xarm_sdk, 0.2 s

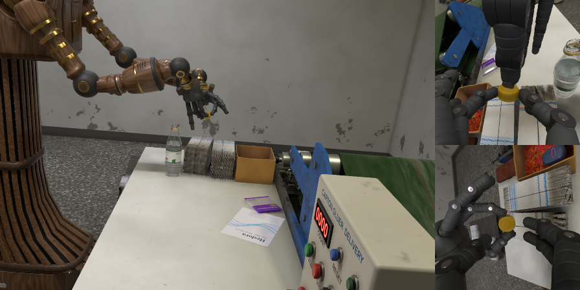R 696 -85 271, 37 55 -75, -4 -80 -60, 46, tips 0 -33 145, 23 31 147, 0 31 147, -23 101 130. L 719 -53 242, 22 -84 -50, -90 2 -43, 27, tips 0 24 145, 23 -77 145, 0 -20 146, -23 -78 145. Camera 728 -1691 662, 3 95 -32, 100 0 8
right.set_servo_cartesian([695.5, -85.5, 270.8, -141.4, -16.2, -15.1])
right.set_gripper_position(309)
right.move_thumb(0.0, -32.6, 145.2)
right.move_index(23.0, 31.0, 147.0)
right.move_middle(0.0, 31.0, 146.8)
right.move_ring(-23.0, 101.2, 130.5)
left.set_servo_cartesian([719.3, -53.4, 241.8, -139.6, -48.6, -123.9])
left.set_gripper_position(179)
left.move_thumb(0.0, 24.1, 144.7)
left.move_index(23.0, -77.3, 145.1)
left.move_middle(0.0, -20.2, 146.2)
left.move_ring(-23.0, -77.6, 145.0)

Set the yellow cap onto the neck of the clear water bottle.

right.set_servo_cartesian([702.7, -73.4, 255.1, -141.4, -16.3, -15.1])
right.set_gripper_position(315)
right.move_thumb(0.0, -33.0, 145.2)
right.move_index(23.0, 31.4, 146.9)
right.move_middle(0.0, 31.6, 146.7)
right.move_ring(-23.0, 102.8, 129.0)
left.set_servo_cartesian([719.3, -53.3, 241.8, -139.7, -48.7, -123.9])
left.set_gripper_position(80)
left.move_thumb(0.0, 16.5, 142.5)
left.move_index(23.0, -77.4, 145.1)
left.move_middle(0.0, -9.3, 142.4)
left.move_ring(-23.0, -77.9, 145.3)
